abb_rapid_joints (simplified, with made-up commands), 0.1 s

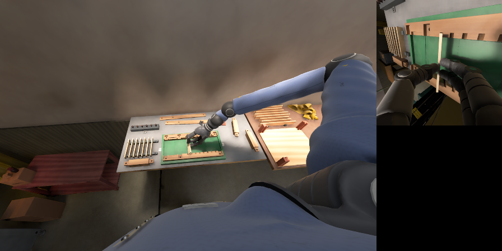R joints 90 57 -129 120 -22 0 -119, 582 -163 75, 7 60 -80, -14 -79 -60, 0, tips 0 -13 176, 15 10 177, -15 10 178. Torso joints 928. Base. Head -15 50. Camera 131 -27 838, 61 -16 -77, -26 -97 0
MoveAbsJ [89.9,56.7,-129.3,120.1,-21.9,-0.5,-119.1], v10, fine, tool0;
g_MoveTo 0.0;
Set_thumb [0.0,-12.6,175.5];
Set_index [15.2,9.8,177.3];
Set_middle [-15.2,9.9,177.7];
Set_torso [927.7];
Set_base [0.0,0.0,0.0];
Set_head [-15.1,50.5];

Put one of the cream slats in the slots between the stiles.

MoveAbsJ [86.2,58.5,-125.7,119.2,-21.6,1.3,-121.4], v150, fine, tool0;
Set_thumb [0.0,9.7,163.4];
Set_index [15.2,-6.9,168.9];
Set_middle [-15.2,-8.1,169.7];
Set_base [0.1,0.2,0.1];
